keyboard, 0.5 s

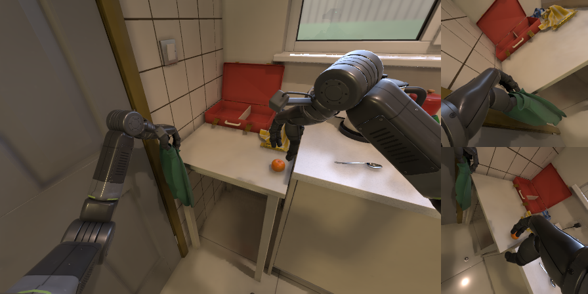R 152 276 384, 0 100 0, -24 0 97, 46, tips 15 17 124, 24 77 125, 6 78 125, -10 40 66, -21 39 60. L -195 389 561, 8 98 15, -43 17 -88, 2, tips 16 -41 122, 24 -58 125, 6 -57 124, -10 -43 56, -22 -42 51. Base. Head 21 29. Camera 1330, -2 57 82, 100 4 0

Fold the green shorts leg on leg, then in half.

R> x1 L> f47 w4 k3 j1 x2
